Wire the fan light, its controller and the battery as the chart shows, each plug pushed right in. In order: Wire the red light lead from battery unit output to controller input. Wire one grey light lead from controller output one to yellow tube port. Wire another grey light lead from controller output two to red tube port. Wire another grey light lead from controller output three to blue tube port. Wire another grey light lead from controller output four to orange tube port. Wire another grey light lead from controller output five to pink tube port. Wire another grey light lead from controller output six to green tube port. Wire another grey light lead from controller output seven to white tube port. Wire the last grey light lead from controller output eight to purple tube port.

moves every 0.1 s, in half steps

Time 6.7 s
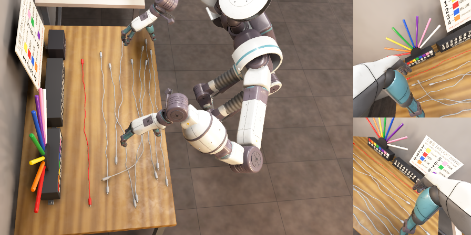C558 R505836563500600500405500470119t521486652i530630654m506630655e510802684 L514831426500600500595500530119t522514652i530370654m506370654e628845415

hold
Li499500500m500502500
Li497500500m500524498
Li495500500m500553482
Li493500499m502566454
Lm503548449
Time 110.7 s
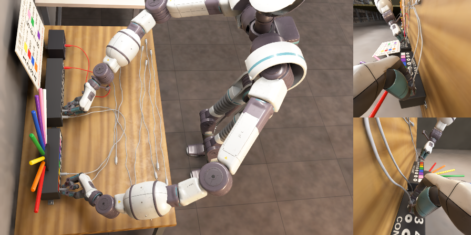C558 R425889486415550483513488402000t519546653i526571656m509555579e526824610 L438889386414551493514512402000t519455653i524429655m509444578e585813377

R502504500 L502500500
R504504503 L504500501
hold
Rt506523492i502476491 Lt506477492i504524491
R502502500t507525490i503474489 Lt506475491i504526489
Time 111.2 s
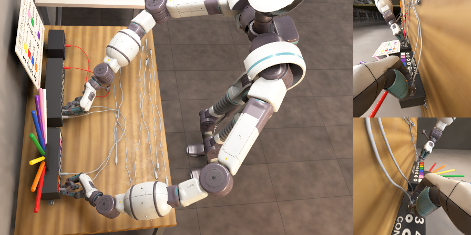C558 R425889486415550483513488402000t518546652i526571656m509555579e526825611 L438889386414550493515512402000t518455653i524429655m509444578e586813377

Rt507522492i504477491
Rt508524491i505475490
Rt508525490i505474489 L503500504500500500500t508476491i494523489
Lt512477491
Rt508524491
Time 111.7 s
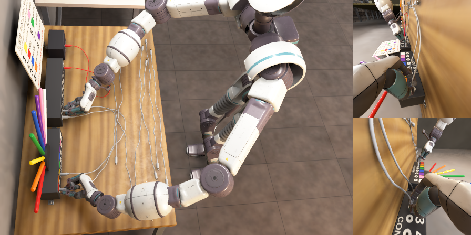C558 R425889486415550483513488402000t516547652i527570656m509555579e526825611 L439890385414550492516512402000t513452652i532434655m509444578e587813376

Rt512522493i504479492 Lt517477492
Rt512520494i504481493 L498494502t518475490i500523489
R496498501t511514496i502488496m500501499 L494494501t519474490i500524489
R492502503 L488494498t519473490
R490502503t508516495i500486495 L486492496t520472489i502523489
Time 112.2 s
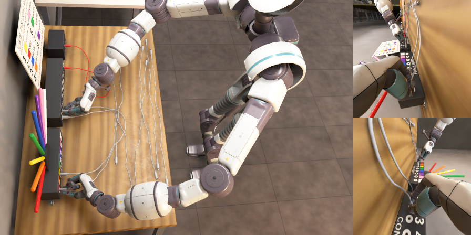C558 R425889486415550483513488402000t518545653i526571656m509556578e526825610 L439890386414551493515512402000t512454652i527432655m509444578e586813376

R488502502t508518494i502483494 L482494496
R486504502t507521493i503480493m500500501 L480496497t519472489i501525488
Rt507524492i504478492 L482498500t508475490
R486506502t507526490i505475490 L480498499
Rt507528489i505472489 L478496497
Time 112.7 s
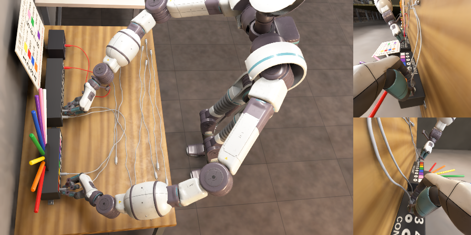C558 R424888486415550482514488402000t522546653i530571656m509556579e525824610 L439890386414551493515512402000t514454652i526431655m509444578e585813377

R486508500i499471487
Ri494470486
Rt510525490i501470487
R486506500
Rt511529488i503468485 Lt510470489i504529487
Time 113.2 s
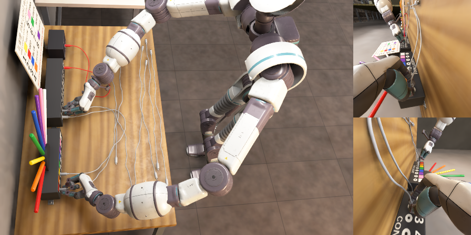C558 R425889486415550483513488402000t518547652i527571656m509556579e525824610 L438890386414551493515512402000t514454652i526431655m509444578e585813377

Rt512531487i504466484 L476494495t511468488i505531485
L474494497
Rt512532486 L474494497
Lt511468487
L472494496
Rt513532486
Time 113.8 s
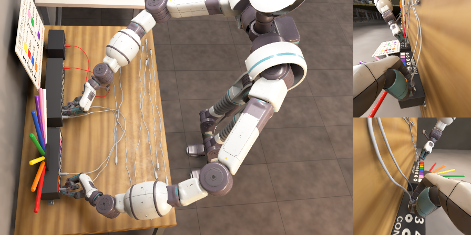C558 R425889486415550482514489402000t518547652i525571656m509556579e525824610 L438890386414551493515512402000t514454652i526431655m509444578e585813377

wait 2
Rt513534485i506465483 L472494496t511466486i505533483
Rt513536484i506463482 L470494496t511464485i505535482
Rt514536483
L468492498
Ri507463481
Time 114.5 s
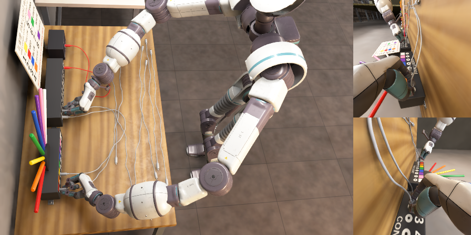C558 R425889486415550482514489402000t518547652i525571656m509556579e525824610 L438890386414551493515512402000t514454652i527432655m509444578e585813378

hold
L468494496
hold
hold
Ri507464482
Rt513538482i508463481 Lt511462483i505536480
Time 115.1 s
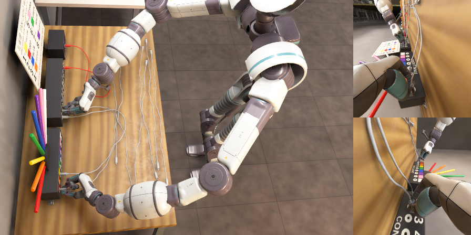C558 R424889486415550482514488402000t519546652i524570656m509556579e525824610 L438890386414551493515512402000t514454652i527432655m509444578e585814378

Rt512539481i508462480 L468492498i506537480
Rt512539481i508461480 L466492498
hold
L464492497t512461483i506537480
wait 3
R490508501t507521493i504479492 L480494497t506479493i502520492
R494506499t500499500i500499500 L494496497t499500500i500501500
R496506499i499500500 L496496497t500501500i500499500
